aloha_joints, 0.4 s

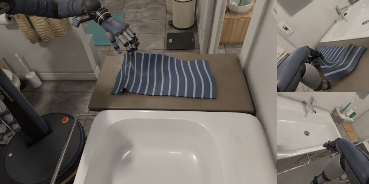R joints 110 2 -94 81 -106 83 -99, 553 102 1092, 0 0 -100, 100 0 0, 96, tips 15 -12 123, 21 106 124, 4 106 125, -13 107 122, -28 104 102. L joints -41 40 52 124 59 -49 -1, 377 522 922, 38 6 -92, -91 -13 -39, 67, tips 15 -7 124, 21 -89 125, 4 -89 125, -13 -86 122, -28 -88 109. Torso joints 664. Camera 980 195 1434, -58 34 -74, 61 78 -12
[-0.709, 0.697, 0.909, 2.159, 1.035, -0.849, -0.016, 0.70, 0.015, -0.007, 0.124, 0.021, -0.089, 0.125, 0.004, -0.089, 0.125, -0.013, -0.086, 0.122, -0.028, -0.088, 0.109, 1.921, 0.027, -1.639, 1.421, -1.849, 1.456, -1.721, 1.00, 0.015, -0.012, 0.123, 0.021, 0.106, 0.124, 0.004, 0.106, 0.125, -0.013, 0.107, 0.122, -0.028, 0.104, 0.102, 0.664]

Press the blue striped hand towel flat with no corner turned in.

[-0.496, 0.586, 0.732, 2.284, 0.495, -1.035, 0.372, 0.65, 0.015, -0.007, 0.124, 0.020, -0.083, 0.126, 0.005, -0.087, 0.125, -0.013, -0.086, 0.122, -0.028, -0.089, 0.109, 1.921, 0.027, -1.639, 1.421, -1.849, 1.455, -1.721, 1.00, 0.015, -0.012, 0.123, 0.021, 0.106, 0.124, 0.004, 0.106, 0.125, -0.013, 0.107, 0.122, -0.028, 0.104, 0.102, 0.664]
